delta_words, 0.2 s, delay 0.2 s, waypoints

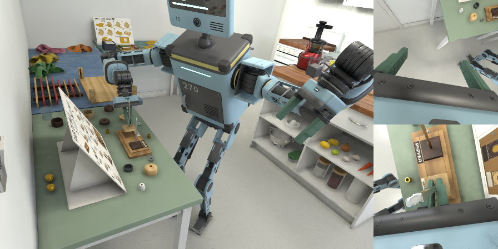R -209 588 1027, 24 87 -43, -88 0 -48, 6. L 302 289 561, -51 86 -3, -6 0 100, 110. Base. Camera 678, 5 49 87, 99 -11 0

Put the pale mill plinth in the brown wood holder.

R down 23 tipaway 0 close 6 L right 1 tipaway 0 B500500500
